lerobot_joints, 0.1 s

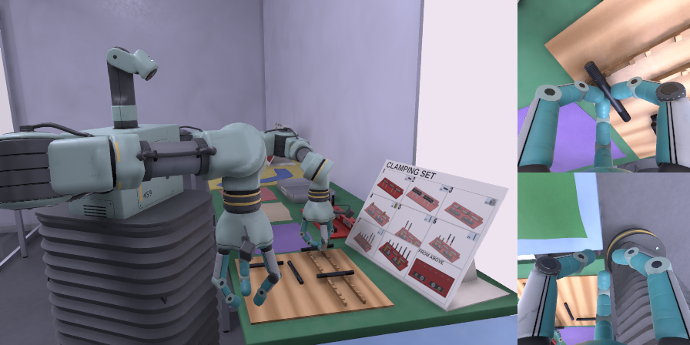R joints 110 53 -105 104 -112 106 20, 481 -302 160, 1 0 -100, -100 8 -1, 25, tips 0 -21 147, 18 11 147, -18 10 147. L joints 88 43 -98 102 116 -97 -151, 497 223 30, 0 0 -100, 49 -87 0, 6, tips 0 18 133, 7 -5 132, -5 -5 133. Torso joints 302. Base. Camera 707 -835 486, -34 92 -20, 94 34 -3
{"right_j1.pos": 110.0, "right_j2.pos": 53.3, "right_j3.pos": -105.2, "right_j4.pos": 104.0, "right_j5.pos": -112.4, "right_j6.pos": 106.3, "right_j7.pos": 19.6, "right_grip.pos": 18, "right_thumb_x.pos": 0.0, "right_thumb_y.pos": -20.5, "right_thumb_z.pos": 146.9, "right_index_x.pos": 18.0, "right_index_y.pos": 10.5, "right_index_z.pos": 146.6, "right_middle_x.pos": -18.1, "right_middle_y.pos": 10.3, "right_middle_z.pos": 146.6, "left_j1.pos": 88.2, "left_j2.pos": 43.1, "left_j3.pos": -98.1, "left_j4.pos": 102.2, "left_j5.pos": 115.8, "left_j6.pos": -97.1, "left_j7.pos": -151.3, "left_grip.pos": 4, "left_thumb_x.pos": 0.0, "left_thumb_y.pos": 18.0, "left_thumb_z.pos": 132.8, "left_index_x.pos": 6.9, "left_index_y.pos": -4.8, "left_index_z.pos": 132.3, "left_middle_x.pos": -5.4, "left_middle_y.pos": -4.5, "left_middle_z.pos": 132.8, "t1.pos": 301.8, "forward.pos": 0.0, "left.pos": 0.0, "turn_left.pos": 0.0}

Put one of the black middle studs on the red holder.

{"right_j1.pos": 110.0, "right_j2.pos": 53.3, "right_j3.pos": -105.2, "right_j4.pos": 104.0, "right_j5.pos": -112.4, "right_j6.pos": 106.3, "right_j7.pos": 19.6, "right_grip.pos": 18, "right_thumb_x.pos": 0.0, "right_thumb_y.pos": -20.6, "right_thumb_z.pos": 146.9, "right_index_x.pos": 18.7, "right_index_y.pos": 10.4, "right_index_z.pos": 146.5, "right_middle_x.pos": -18.2, "right_middle_y.pos": 10.3, "right_middle_z.pos": 146.6, "left_j1.pos": 88.9, "left_j2.pos": 43.2, "left_j3.pos": -98.0, "left_j4.pos": 102.3, "left_j5.pos": 116.7, "left_j6.pos": -97.6, "left_j7.pos": -151.2, "left_grip.pos": 0, "left_thumb_x.pos": 0.0, "left_thumb_y.pos": 13.9, "left_thumb_z.pos": 130.9, "left_index_x.pos": 3.6, "left_index_y.pos": -1.8, "left_index_z.pos": 129.8, "left_middle_x.pos": -1.4, "left_middle_y.pos": -0.5, "left_middle_z.pos": 129.3, "t1.pos": 301.9, "forward.pos": -0.1, "left.pos": -0.1, "turn_left.pos": 0.0}
